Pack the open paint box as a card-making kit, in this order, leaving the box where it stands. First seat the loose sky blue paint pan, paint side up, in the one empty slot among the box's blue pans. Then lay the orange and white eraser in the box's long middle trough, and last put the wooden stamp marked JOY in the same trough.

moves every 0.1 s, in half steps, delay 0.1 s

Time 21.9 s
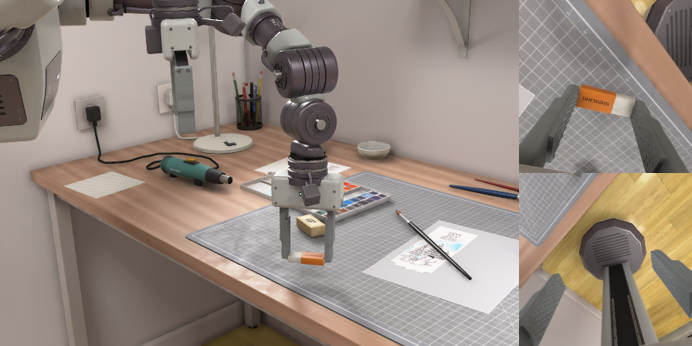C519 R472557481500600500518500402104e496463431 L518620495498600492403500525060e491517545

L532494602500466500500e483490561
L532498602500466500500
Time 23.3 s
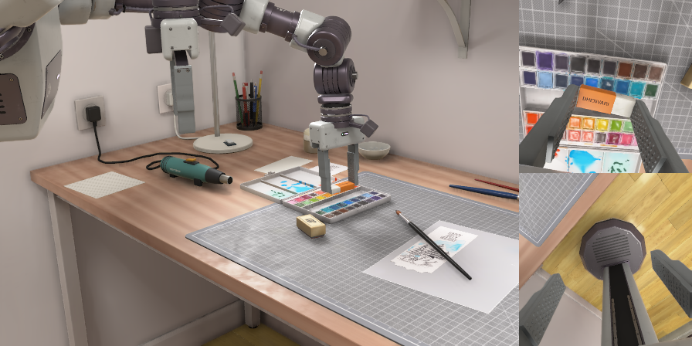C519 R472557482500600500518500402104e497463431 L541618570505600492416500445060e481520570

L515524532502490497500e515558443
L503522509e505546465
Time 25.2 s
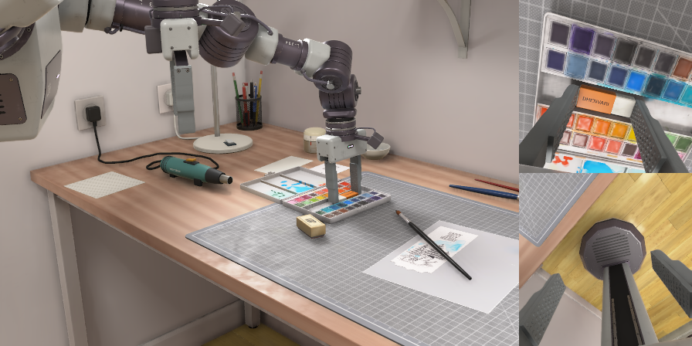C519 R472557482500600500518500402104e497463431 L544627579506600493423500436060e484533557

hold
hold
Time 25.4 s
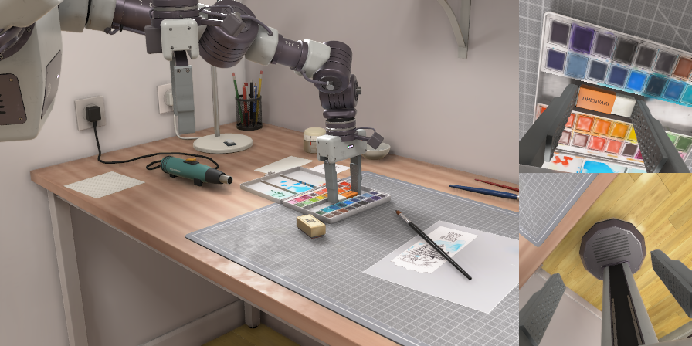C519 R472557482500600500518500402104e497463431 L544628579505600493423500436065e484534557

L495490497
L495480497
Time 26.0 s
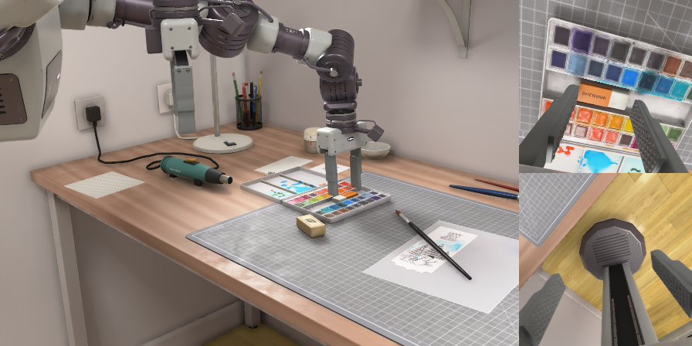C519 R472557482500600500518500402104e497463431 L544622577505600494423500437056e484527562

L448482416505518503500
L446492405504518505500
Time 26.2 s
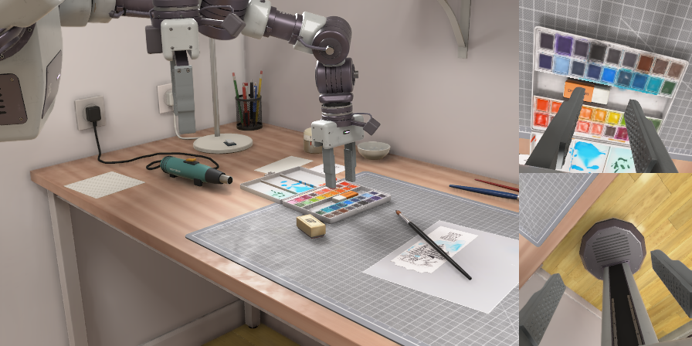C519 R472557482500600500518500402104e497463431 L540618571505600495420501440046e480522571

L446498402504518505500
L446500402504518505500e502496494
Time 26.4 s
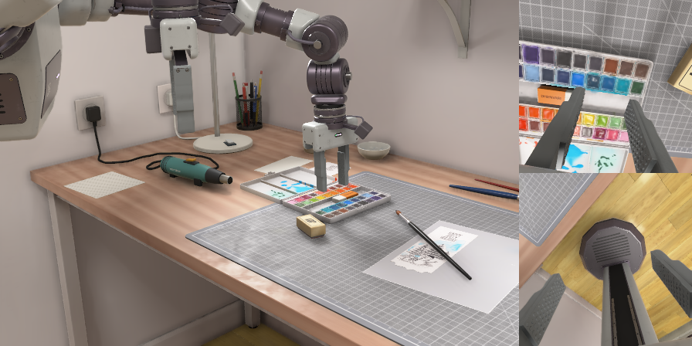C519 R472557482500600500518500402104e497463431 L535617562503600496416501446046e478520575

L448502409505516503500e511500484
L455504421503514502500e516504477
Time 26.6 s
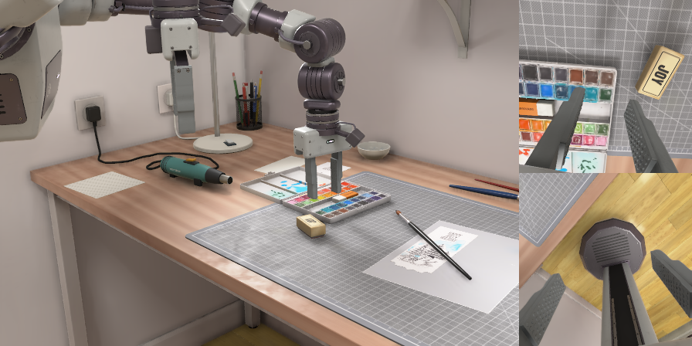C519 R472557482499600500518500402104e497463431 L529617552502600498412500452046e478520575

L466510440502512504500
L479516466501508503500
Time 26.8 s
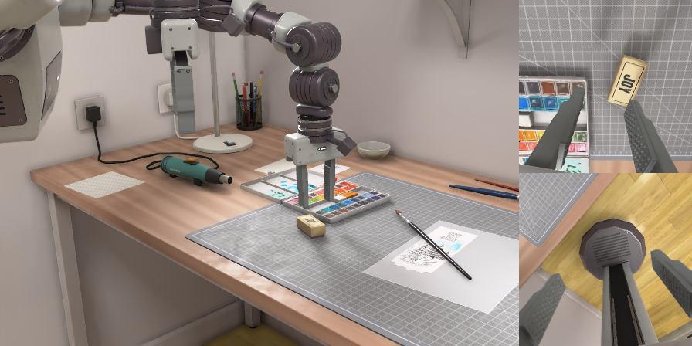C519 R472557482500600500518500402104e496463431 L525617543501600500410501456046e479520573

L490518486
L495508497
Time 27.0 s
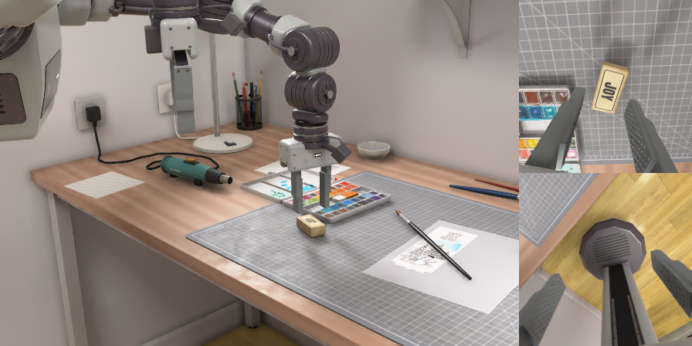C519 R472557482500600500518500402104e497463431 L523619539500600500409500459046e480521572

L498500499
hold
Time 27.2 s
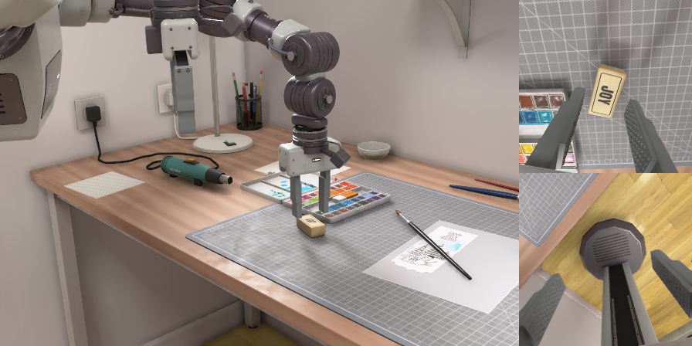C519 R472557482499600500518500402104e497463431 L522620539500600500408500460046e480522571

hold
hold
hold
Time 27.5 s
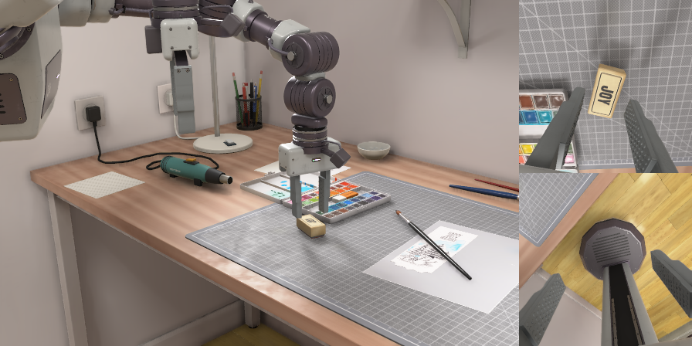C519 R472557482500600500518500402104e497463431 L522620539500600500408500460046e480522571

L498498496
hold
hold
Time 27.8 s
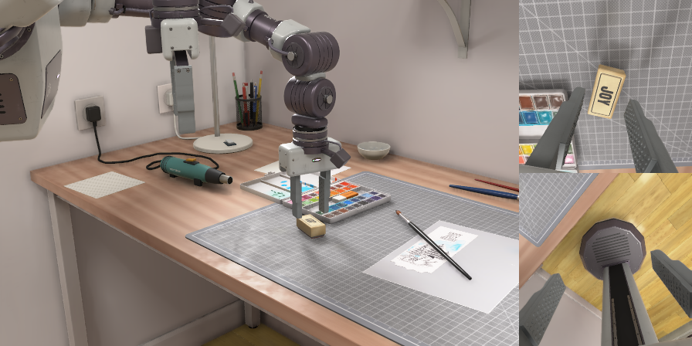C519 R472557482500600500518500402104e497463431 L522620539500600500408500460046e480522571

hold
L498506499
L498516499
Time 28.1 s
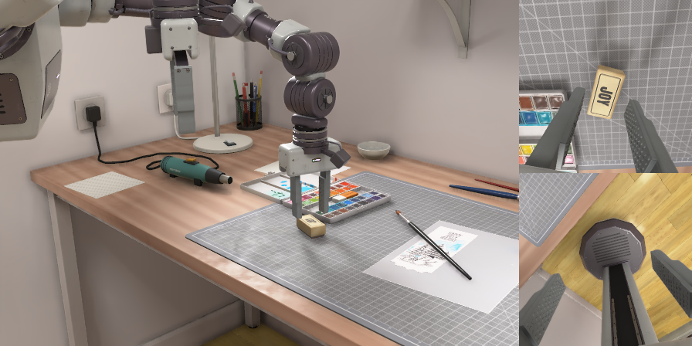C519 R472557482500600500518500402104e497463431 L522620538500600500408500460046e480522571

L498526499
L498528499
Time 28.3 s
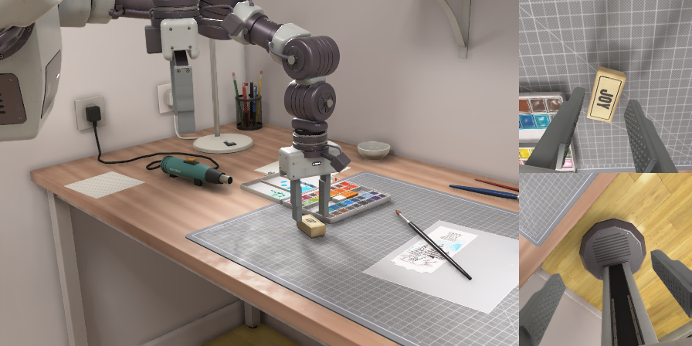C519 R472557482500600500518500402104e497463431 L522623538500600500408500460046e480523571

L498522499
L498512499
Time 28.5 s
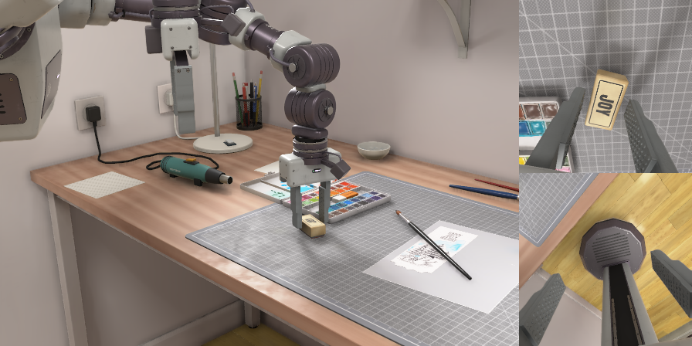C519 R472557482500600500518500402104e497463431 L522626539499600500408499460046e480525570

hold
hold
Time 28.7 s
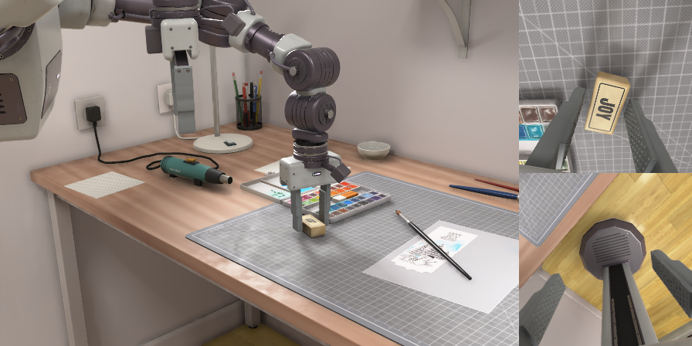C519 R472557482500600500518500402104e497463431 L522627539500600500409500460046e480526570

L498498499501500498482
hold
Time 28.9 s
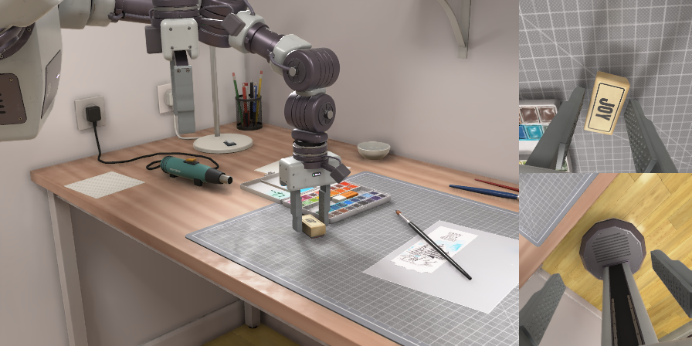C519 R472557482500600500518500402104e497463431 L522627539500600500409500460046e480526570

hold
hold
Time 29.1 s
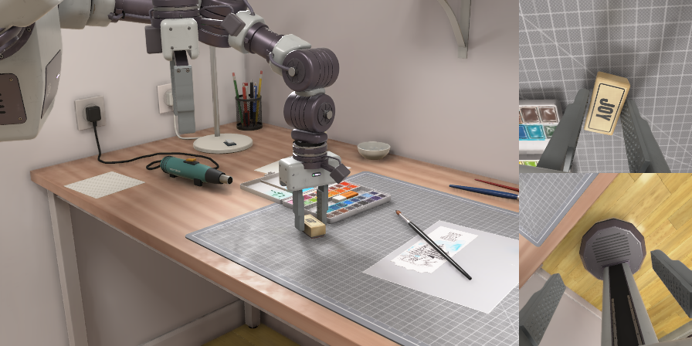C519 R472557482500600500518500402104e497463431 L522627539500600500408500460033e480526570

hold
hold
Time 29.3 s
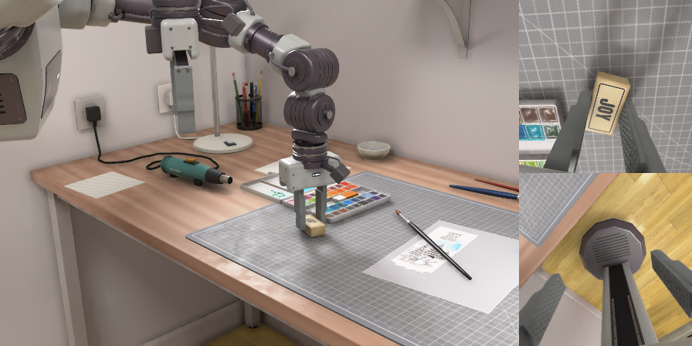C519 R472557482500600500518500402104e497463431 L522627539500600500408500460031e480526570

L498486499500500500496
L497474501500504500500
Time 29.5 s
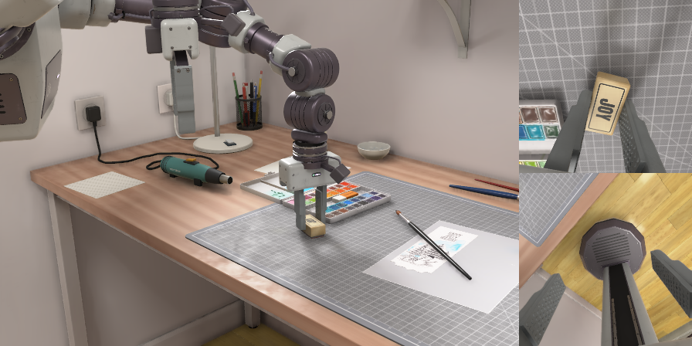C519 R472557482500600500518500402104e497463431 L522627539500600500408500460031e480526570

L502458508500526500500
L504450519500550500500
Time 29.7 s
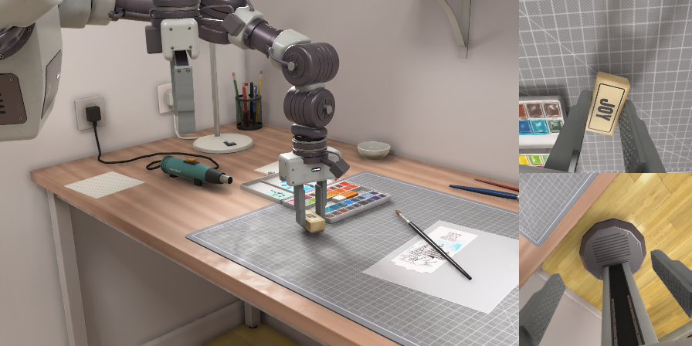C519 R472557482500600500518500402104e497463431 L522624539500600500407500463031e480525571

L509458540500564500500
L511476554500568500500
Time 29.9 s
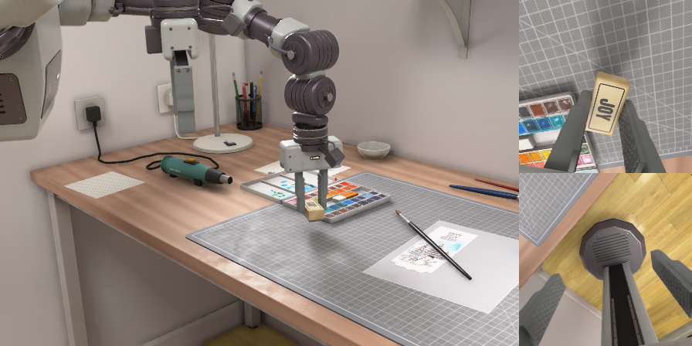C519 R472557482500600500518500402104e497463431 L523618542500600500401500483031e480521572

L514488561500568500500
L515496563500570500500e498478506
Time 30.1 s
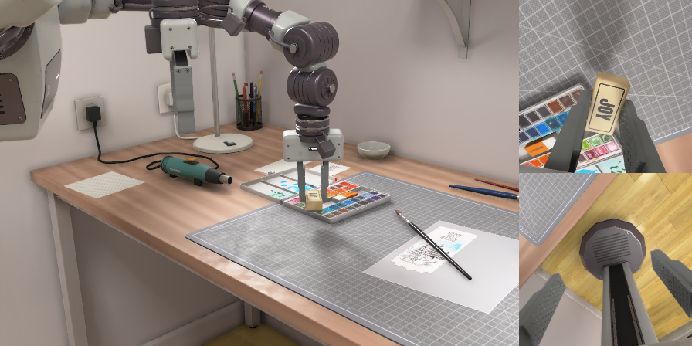C519 R472557482500600500518500402104e497463431 L525617548500600500400500508031e479518574

L516498565500572500500
L516500562501572498500
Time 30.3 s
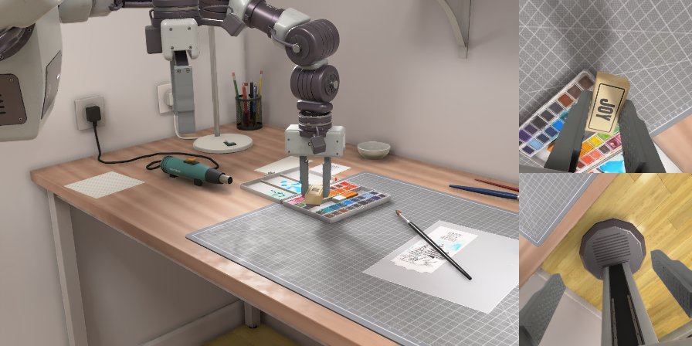C519 R472557482500600500518500402104e497463431 L526617555500600499406500534031e478515576

L512510557501570498500
L510522548503564499500
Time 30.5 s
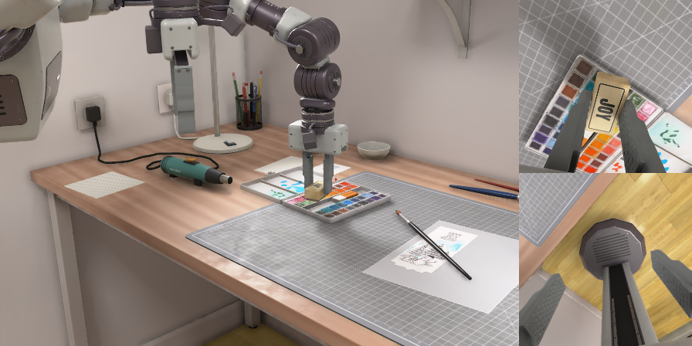C519 R472557482500600500518500402104e496463431 L528617562500600500418500557031e478514576

L507528529503542499500
L503526509501522498500
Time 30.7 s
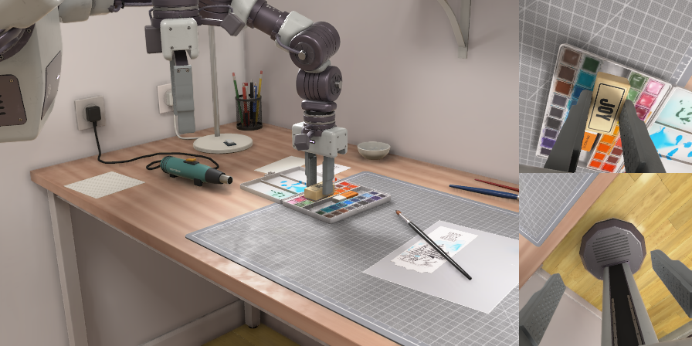C519 R472557482500600500518500402104e496463431 L529620567500600500432500573031e478514576

L498514499
hold
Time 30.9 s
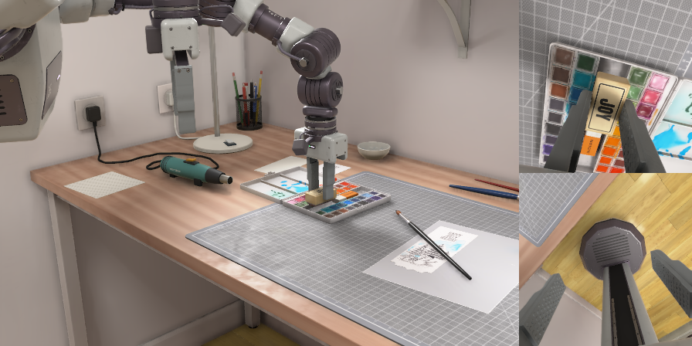C519 R472557482500600500518500402104e496463431 L530623567500600500436500577031e479516575

hold
hold
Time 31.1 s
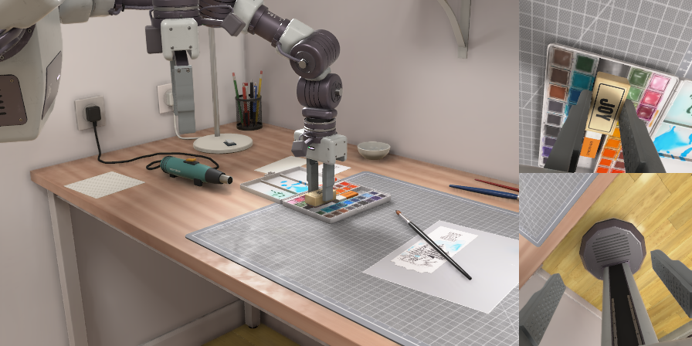C519 R472557482500600500518500402104e496463431 L530623567500600500436500577031e479517575

hold
L497500498
L497504498
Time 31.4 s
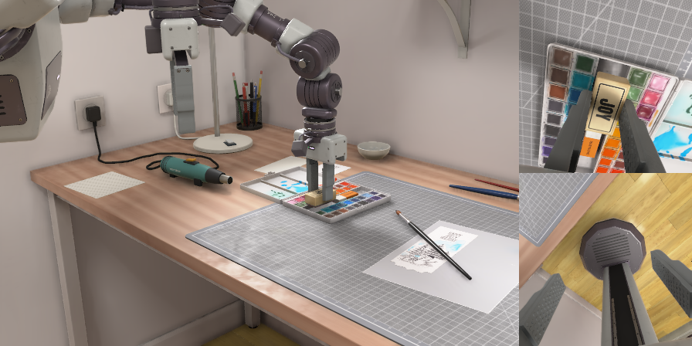C519 R472557482500600500518500402104e496463431 L530623567500600500436500577031e479516575

L498508499499500502500
L499508497
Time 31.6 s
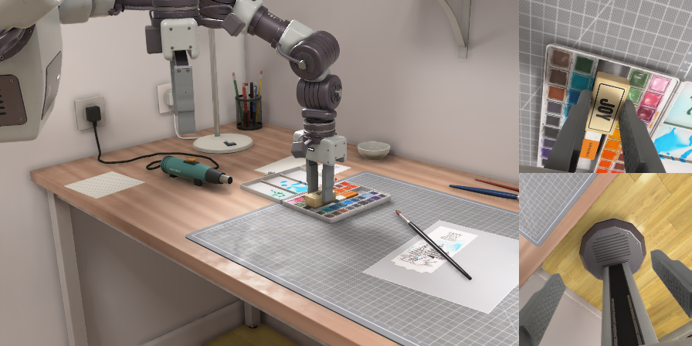C519 R472557482500600500518500402104e496463431 L530624567500600500436500577031e479517575

L498508496
L497508498
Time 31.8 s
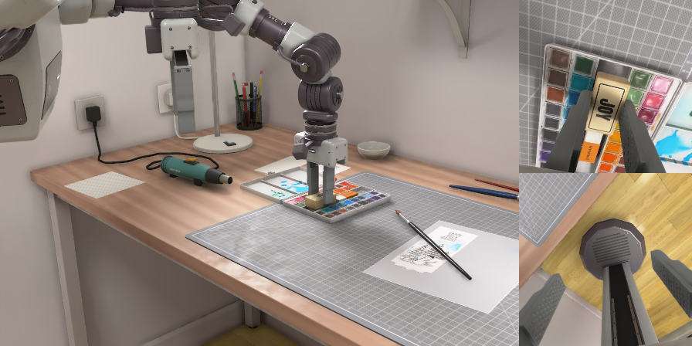C519 R472557482500600500518500402104e496463431 L530625567500600499436500577031e479518574

L497506498
L498502499
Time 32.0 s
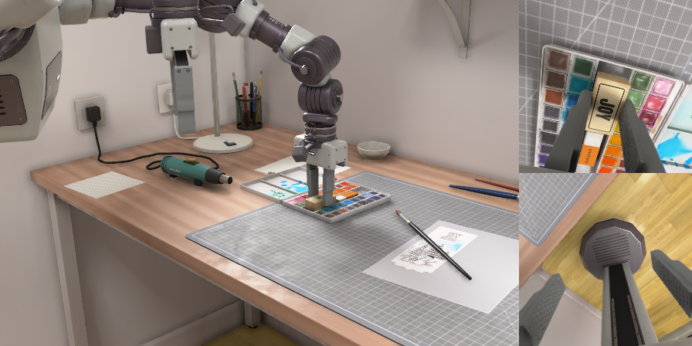C519 R472557482500600500518500402104e496463431 L530626567500600499436500577031e479519574

hold
hold
L497500498500500500510
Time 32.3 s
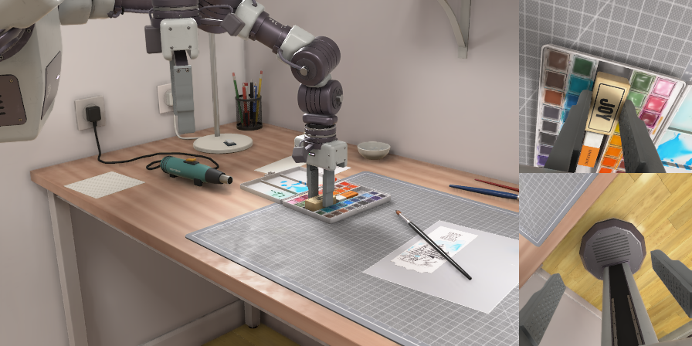C519 R472557482500600500518500402104e496463431 L530627567500600499436500577031e479519574

L497500498500500500508
hold
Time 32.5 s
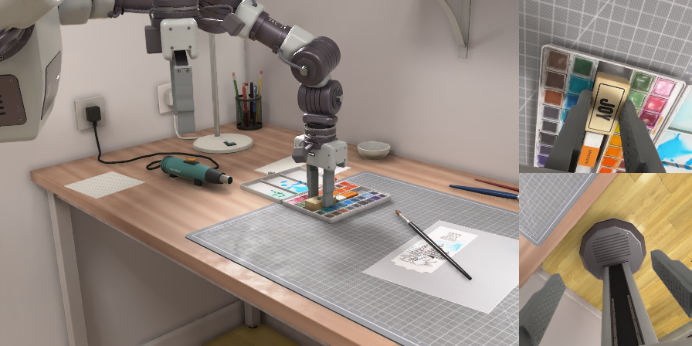C519 R472557482500600500518500402104e496463431 L530627567500600499436500577033e479519574

hold
L498494499
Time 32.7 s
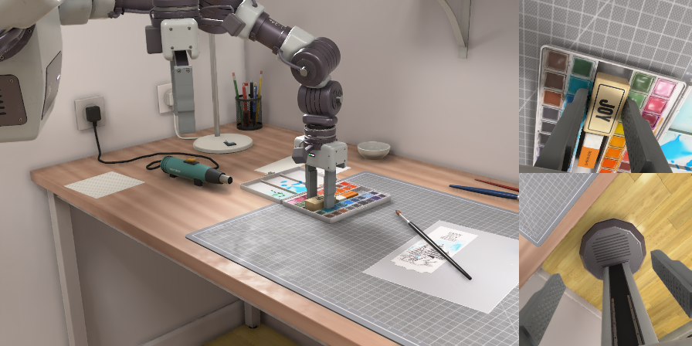C519 R472557482500600500518500402104e496463431 L530627567500600499436500577039e479519574

L498488499
L497478498501500498540
